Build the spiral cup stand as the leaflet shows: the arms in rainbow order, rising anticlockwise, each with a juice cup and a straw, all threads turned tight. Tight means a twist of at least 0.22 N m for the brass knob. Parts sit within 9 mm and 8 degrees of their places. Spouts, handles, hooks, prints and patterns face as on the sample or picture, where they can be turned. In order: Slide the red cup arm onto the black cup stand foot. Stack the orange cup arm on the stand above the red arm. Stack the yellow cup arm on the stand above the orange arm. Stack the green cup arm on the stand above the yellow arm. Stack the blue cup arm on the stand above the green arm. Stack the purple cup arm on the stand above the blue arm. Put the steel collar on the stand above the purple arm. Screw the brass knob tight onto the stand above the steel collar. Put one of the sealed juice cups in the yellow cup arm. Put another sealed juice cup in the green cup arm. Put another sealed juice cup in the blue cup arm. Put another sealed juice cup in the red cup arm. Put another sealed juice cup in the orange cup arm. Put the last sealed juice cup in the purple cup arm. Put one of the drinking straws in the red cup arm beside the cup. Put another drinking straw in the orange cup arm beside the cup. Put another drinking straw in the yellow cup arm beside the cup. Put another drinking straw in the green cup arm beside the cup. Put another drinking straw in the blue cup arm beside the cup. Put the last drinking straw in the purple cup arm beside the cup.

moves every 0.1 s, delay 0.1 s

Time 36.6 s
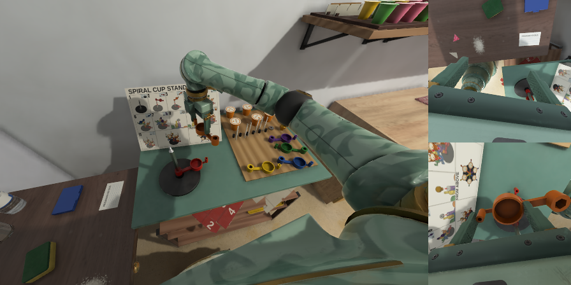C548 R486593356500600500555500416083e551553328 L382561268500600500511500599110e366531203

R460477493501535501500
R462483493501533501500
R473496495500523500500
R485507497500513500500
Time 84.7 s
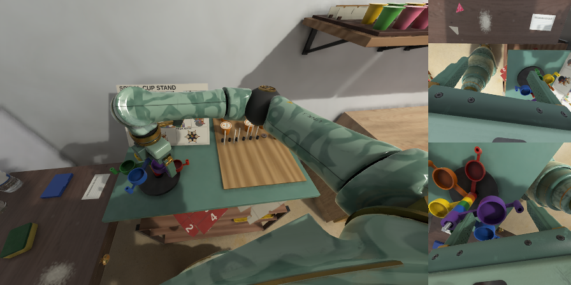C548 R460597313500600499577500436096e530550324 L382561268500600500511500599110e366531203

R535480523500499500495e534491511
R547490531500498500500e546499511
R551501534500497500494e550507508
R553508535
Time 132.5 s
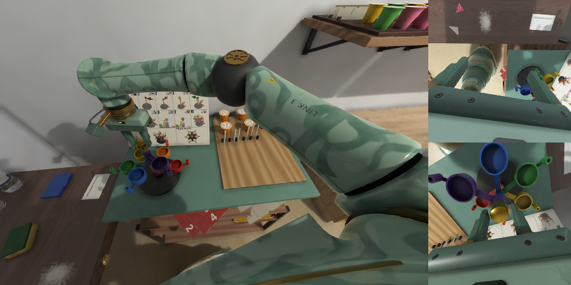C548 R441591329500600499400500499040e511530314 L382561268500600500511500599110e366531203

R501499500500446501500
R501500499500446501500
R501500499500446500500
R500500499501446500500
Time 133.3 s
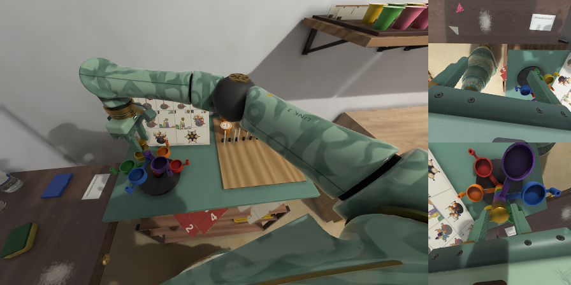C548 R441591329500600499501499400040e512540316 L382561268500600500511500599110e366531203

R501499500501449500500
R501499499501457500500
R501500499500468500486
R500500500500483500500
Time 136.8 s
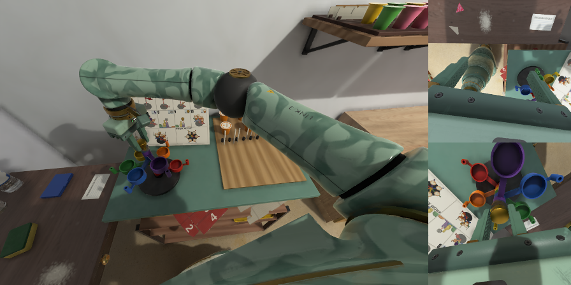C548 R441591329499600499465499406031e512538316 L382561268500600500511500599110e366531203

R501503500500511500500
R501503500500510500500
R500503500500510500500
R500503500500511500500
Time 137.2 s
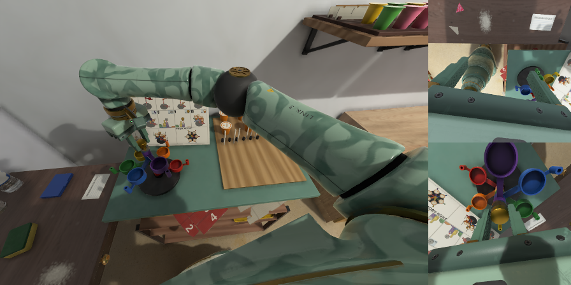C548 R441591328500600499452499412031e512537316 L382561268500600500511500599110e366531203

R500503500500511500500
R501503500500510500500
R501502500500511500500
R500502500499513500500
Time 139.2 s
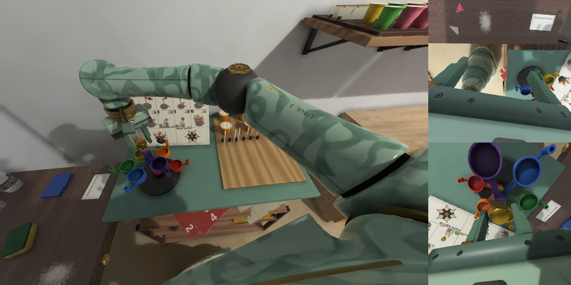C548 R441591328500600499429499430043e512535316 L382561268500600500511500599110e366531203

R512467504500499500500
R524464508499497499503
R540474514499494499500
R553489518499492499503
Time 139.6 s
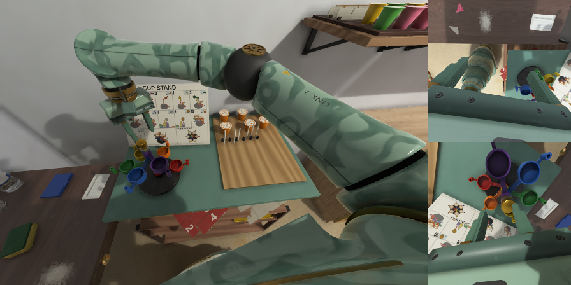C548 R448578331500600499430499428046e517529318 L382561268500600500511500599110e366531203

R560500520499491499500
R561505520499491498504
R561507520499491498500
R560507520498491498504
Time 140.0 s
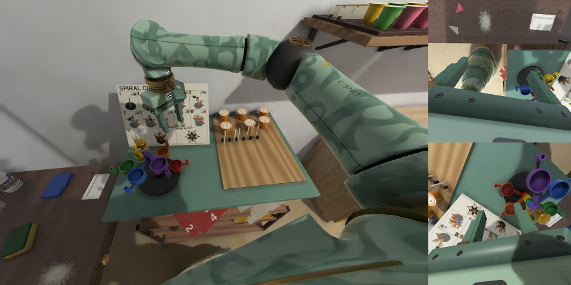C548 R468577337501600499439499421052e539528327 L382561268500600500511500599110e366531203

R561507520498491498500
R561507520499491498504
R561508520499491498500
R560508520499491498504
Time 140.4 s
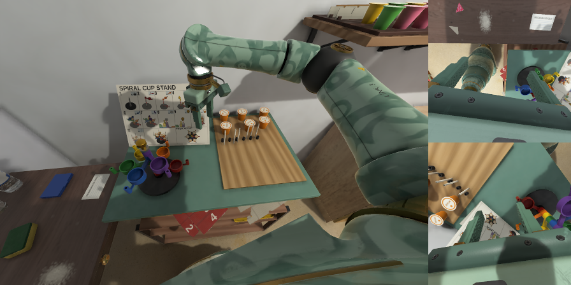C548 R496581347503600497451499413060e561531329 L382561268500600500511500599110e366531203

R558507520499491498500e544513492
R554507518499492498505
R542506513500494498500
R528505509500496499500
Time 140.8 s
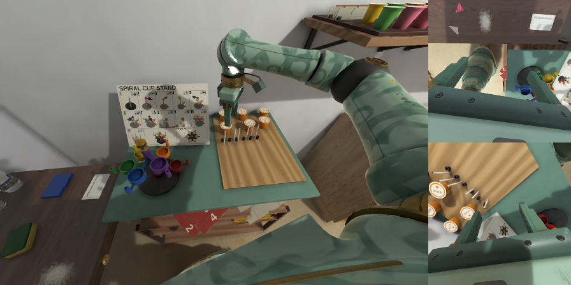C548 R520584354505600496462499408069e580536326 L382561268500600500511500599110e366531203

R514502504500498499500
hold
hold
R500500500
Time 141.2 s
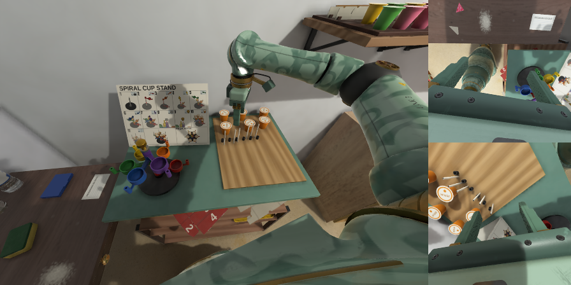C548 R525585356506600497464499407069e585537324 L382561268500600500511500599110e366531203

B500500501
B499498507
B498494518
B496489532
B495485545
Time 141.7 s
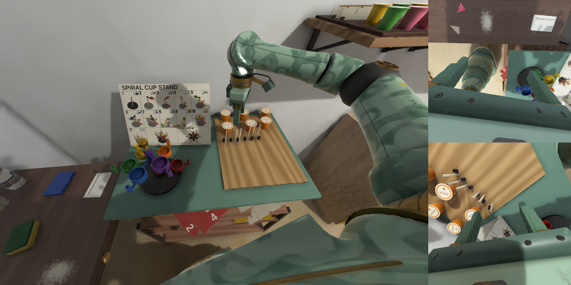C548 R525585356506600497464499407069e585537324 L382561268500600500511500599110e366531203

B494482555
B493478564
B492476572
B492475577
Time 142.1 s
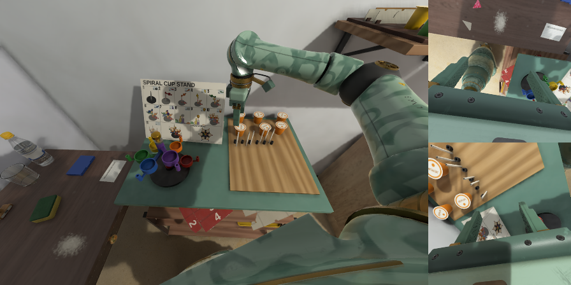C548 R525585356506600497464499407069e583537327 L382561268500600500511500599110e368531199

B492474578
B492474578
B492475575
B492477570
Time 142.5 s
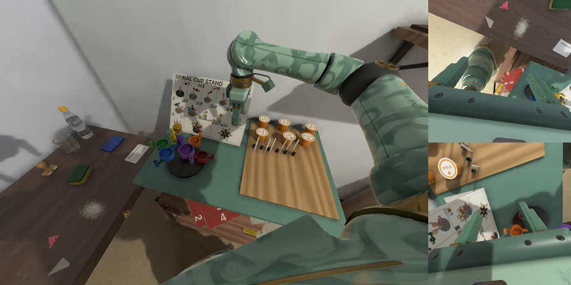C548 R525585356506600497464499407069e585537325 L382561268500600500511500599110e366531203

B493479562
B494482552
B495486541
B497491528
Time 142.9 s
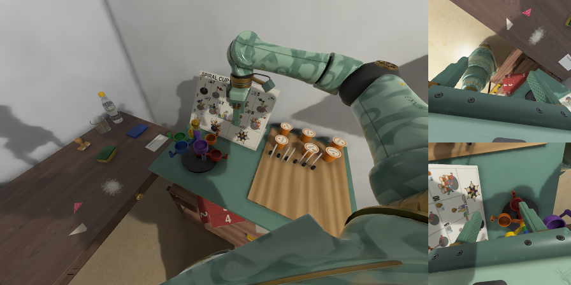C548 R525585356506600497464499407069e585537325 L382561268500600500511500599110e366531203

B499495515
hold
hold
hold
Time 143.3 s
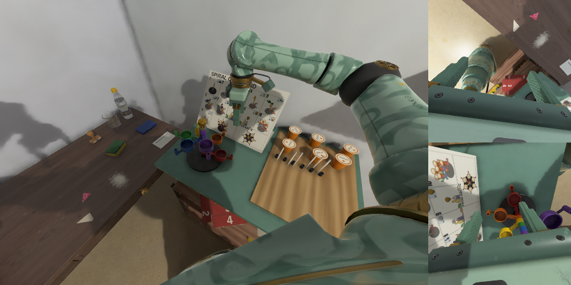C548 R525585356506600497464499407069e585537325 L382561268500600500511500599110e366531203

hold
hold
hold
R511501495500499500500
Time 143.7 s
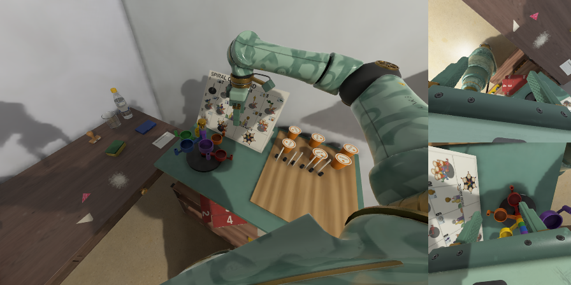C548 R525585356506600497464499407069e585537325 L382561268500600500511500599110e366531203

R525502491500497500500
R542505487500495499500
R553509485500494499500
R560512487499493499500
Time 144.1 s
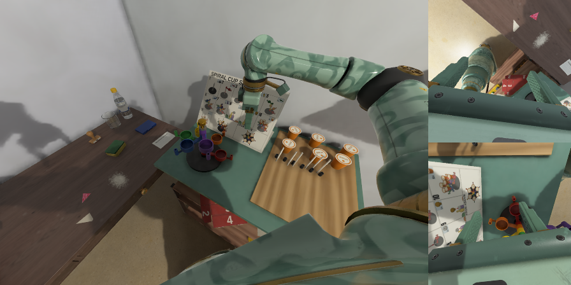C548 R537587352507600498469500405069e594538321 L382561268500600500511500599110e366531203

R563514492499492498500
R564515500499492498500
R563515507500492498500
R561516516500491498500
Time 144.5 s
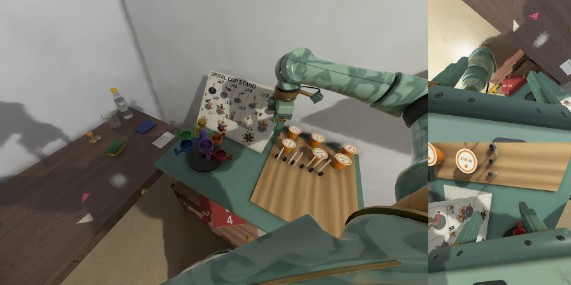C548 R563593350509600498480500402069e612541307 L382561268500600500511500599110e366531203

R558516523500491498500
R554516531500491498500
R550516537500492498500
R543517541501493498500
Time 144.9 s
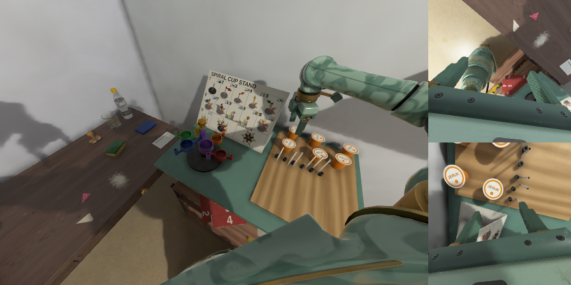C548 R587599360511599498493499400069e618543300 L382561268500600500511500599110e366531203

R536519542501493498500
R529522540501494498500
R523525537501495498500
R517529530501496499500
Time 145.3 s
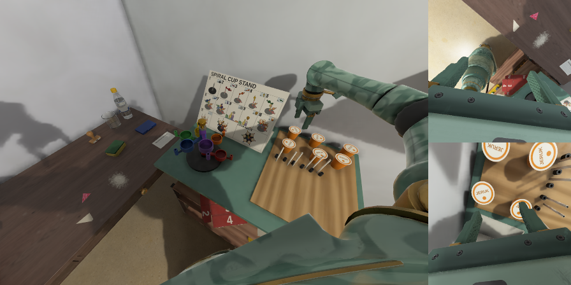C548 R602608377513599499502499400069e612547306 L382561268500600500511500599110e366531203

R511531522501497499500
R505529513
R501524507
R499514503
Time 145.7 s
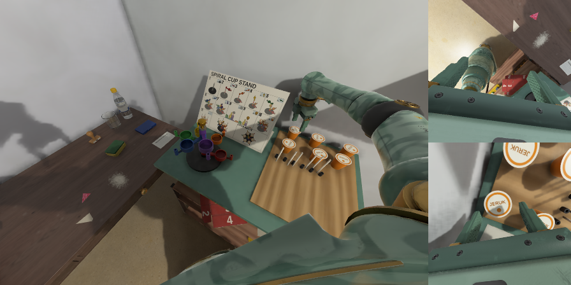C548 R607620385514599500505499400069e602553313 L382561268500600500511500599110e366531203

hold
hold
hold
hold
hold
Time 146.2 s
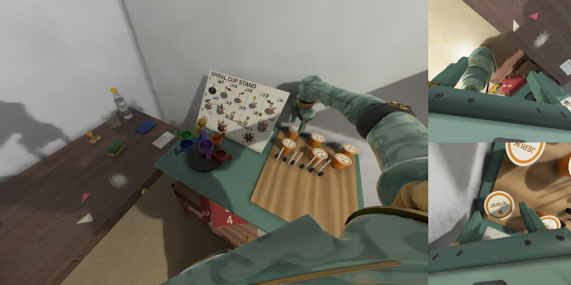C548 R606623385514599501505500400069e601555314 L382561268500600500511500599110e366531203

R501509500501499500500
R502517500
R502521500
R502519500
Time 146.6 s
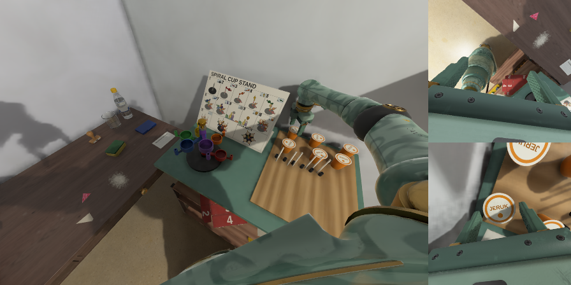C548 R607627385514599501506501400069e600557314 L382561268500600500511500599110e366531203

R501512500
hold
hold
R500499500500500500488
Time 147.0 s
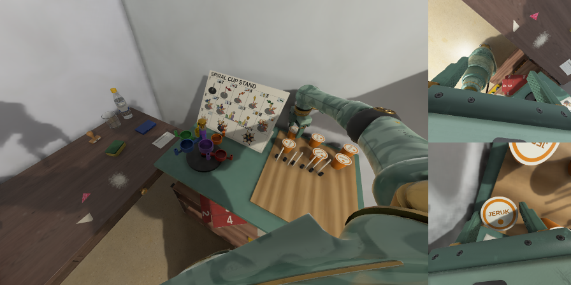C548 R607632385514599501506501400069e598559315 L382561268500600500511500599110e366531203

hold
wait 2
R500500499500500500496
hold
hold
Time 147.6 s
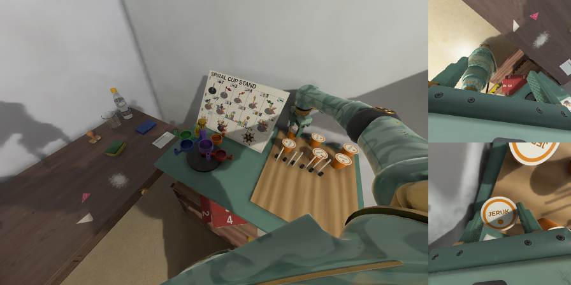C548 R607632386514599501506501400060e598559315 L382561268500600500511500599110e366531203

R500488500
R500474500e510485498
R499456499
R497444497
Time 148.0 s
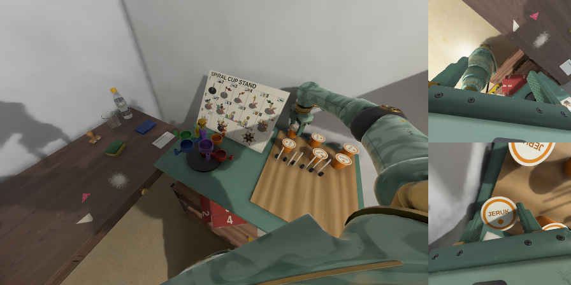C548 R607627385514599501506501400060e600556314 L382561268500600500511500599110e366531202

R495436496500499501500
R492435494500497501500
R488436491499496500500
R483438487499495500500
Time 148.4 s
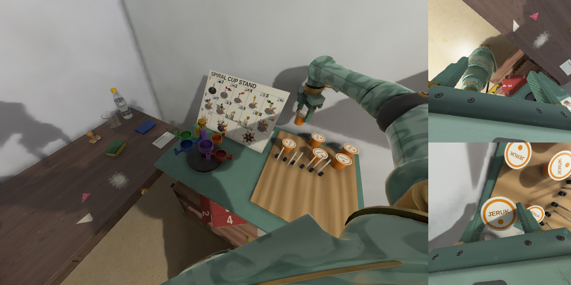C548 R605602384514599502508501400060e607546311 L382561268500600500511500599110e366531203

R475443482500493500500
R467451478500490500500
R457464474499487500500
R449476472499485500500
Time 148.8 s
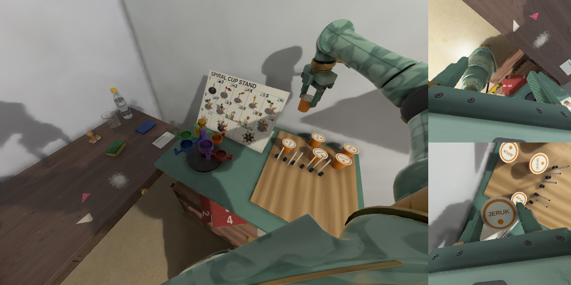C548 R595579377514599504518501402060e611539308 L382561268500600500511500599110e366531203

R443488472499483501500
R440495474499483501500
R438498478499482501500
R436498482500482500500e478494518
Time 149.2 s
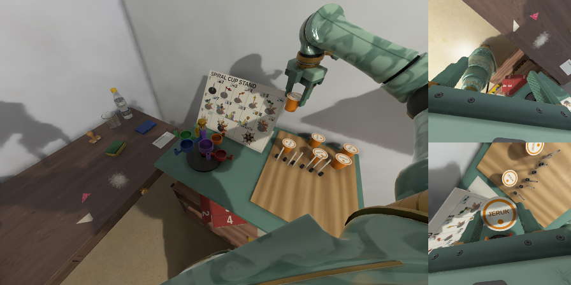C548 R573573366513599507540501408060e610537309 L382561268500600500511500599110e366531203

R435498486500481500500
R435498490500481501500
R434499495499481501500
R434499500500482500500
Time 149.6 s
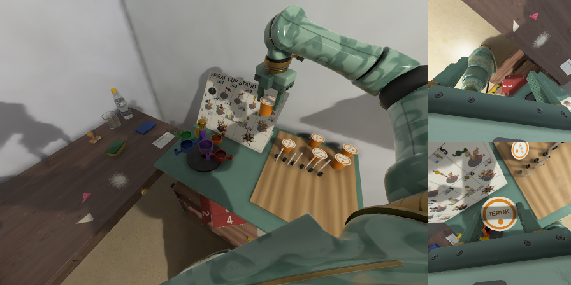C548 R547573361511599510563501422060e599536317 L382561269500600500511500599110e366531203

R434498505500482500500
R435498509500482501500
R437500513501483501500
R439503515501483501500
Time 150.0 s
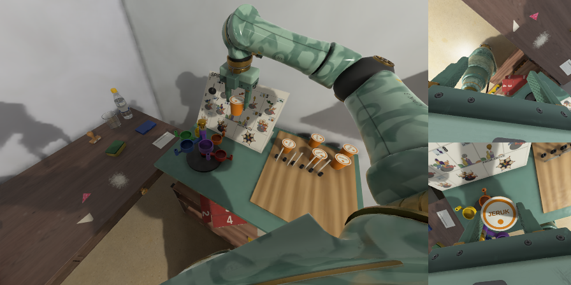C548 R519573363509599511581500441060e578536327 L382561268500600500511500599110e366531203

R445511517501485501500
R452519517501487501500
R462528516501489500500
R470533513501492500500
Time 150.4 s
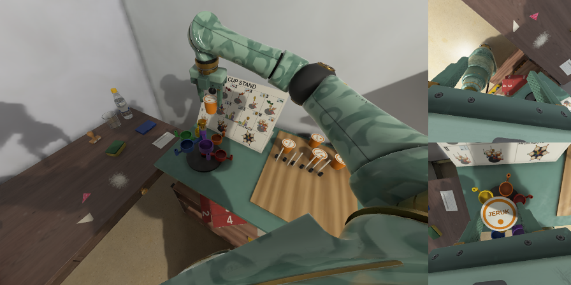C548 R496577370505599513592500460060e555541330 L382561268500600500511500599110e366531203

R479537510501494501500
R486538507501496501500
R493538504
R496536502501499500500
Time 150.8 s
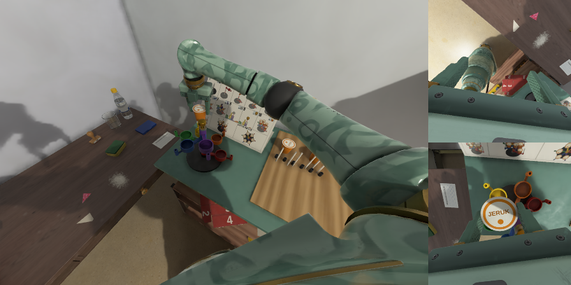C548 R487590374504599514595501468060e544550328 L382561268500600500511500599110e366531203

R499531501
R500524501500499500500
R501513500
hold
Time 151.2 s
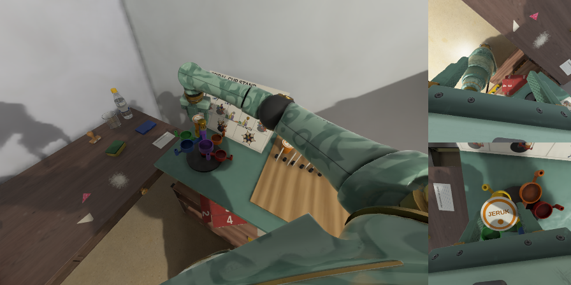C548 R485605375504599514595501470060e542557326 L382561268500600500511500599110e366531203

hold
hold
R500504500
R499509501500499499500
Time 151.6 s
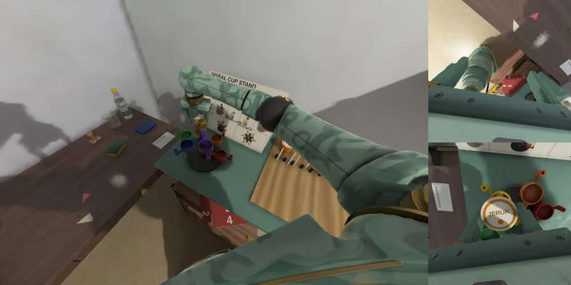C548 R485606375504599514595501470060e542558326 L382561268500600500511500599110e366531203

R499511500
R500511500
R501509499
R501506500
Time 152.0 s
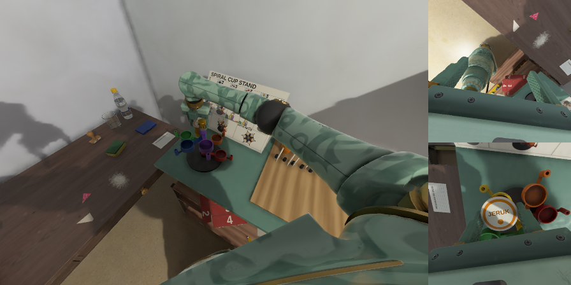C548 R485612375505599514596500471060e541560325 L382561268500600500511500599110e366531203

R500502500
R500501499
R500499499
hold
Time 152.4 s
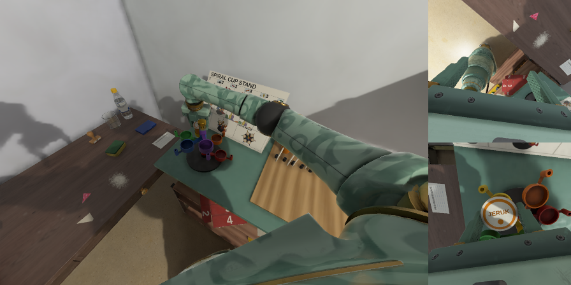C548 R485613375504599514596500471060e541560325 L382561268500600500511500599110e366531203

R500499500500500500513
hold
hold
hold
hold
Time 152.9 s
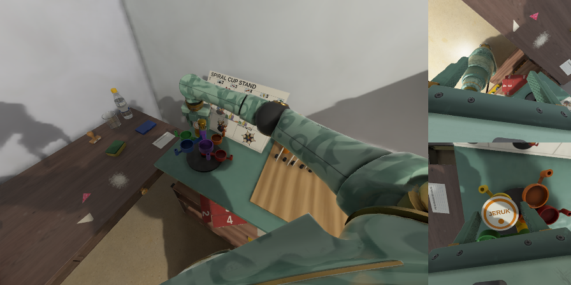C548 R485613375504599514596500471073e540560325 L382561268500600500511500599110e366531203

hold
R501487499
R501473499
R505456498500501500500
R512448496500503500500
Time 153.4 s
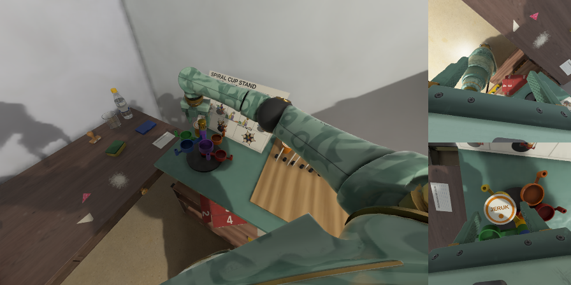C548 R485606375504599514596500471073e541558326 L382561268500600500511500599110e366531203

R530454491500507500500
R548468485499512500500
R561483482499515500500
R566492483499516500500
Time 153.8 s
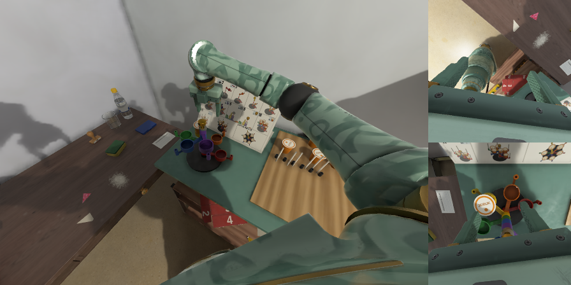C548 R496590372505599515593501462073e555550329 L382561268500600500511500599110e366531203

R567498484499516499500
R567500485498516499500
R567501488498516500500
R568502490499517500500
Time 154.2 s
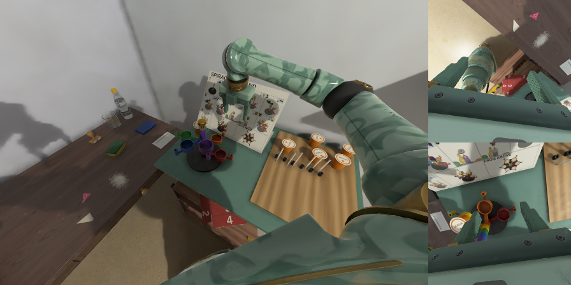C548 R526588364509599512580501440073e581548325 L382561268500600500511500599110e366531203

R568501492499517500500
R568501494499517500500
R568501497499517500500
R568501499499516499497
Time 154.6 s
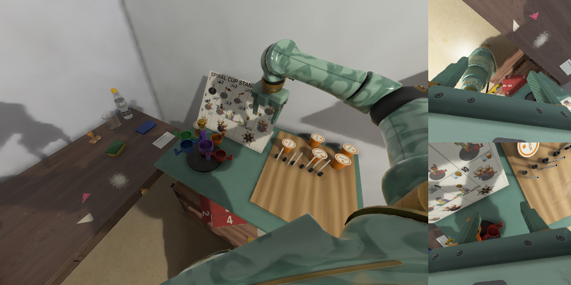C548 R554588361510599510564501423073e603545315 L382561268500600500511500599110e366531203

R568501501500516499500
R567501503500516499500
R567501506500516500500
R567501508500516500500
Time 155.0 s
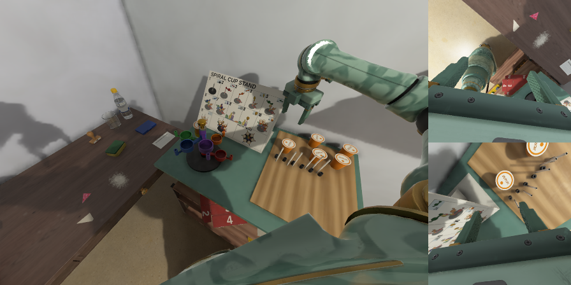C548 R582588362513599507544500410070e616543302 L382561268500600500511500599110e366531203

R566501510500516499500
R564503511500516499500
R559510512501514499500
R552518512501512500500
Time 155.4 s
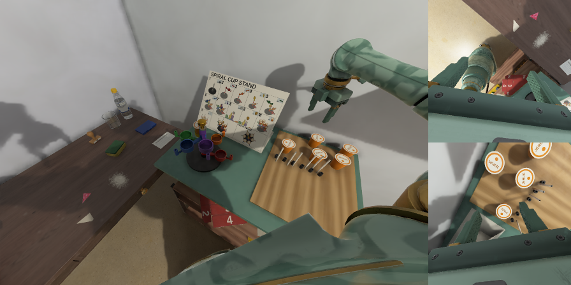C548 R606589365514599504525500403070e621541295 L382561268500600500511500599110e366531203

R542528511500510499500
R532535509500508499500
R521539507501505499500
R514540505501503499500
